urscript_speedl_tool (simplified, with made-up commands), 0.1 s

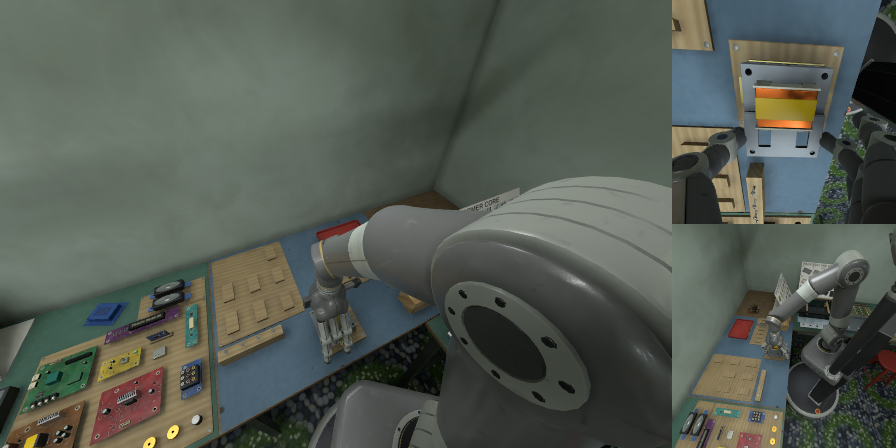R -36 666 291, -10 99 -7, 43 -2 -90, 90, tips 0 -59 176, 30 94 177, 0 55 178, -30 94 177. Base. Camera 734, 0 68 73, 100 0 0

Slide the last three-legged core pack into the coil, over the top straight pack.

speedl(in_tool([0.057, 0.002, -0.004, 0.00, 0.00, 0.00]), a=5)
rq_move(128)
set_thumb([0.000, -0.011, 0.000])
set_index([0.000, 0.002, -0.011])
set_middle([0.000, 0.013, 0.000])
set_ring([0.000, 0.002, -0.011])
set_base([0.000, 0.000, 0.00])
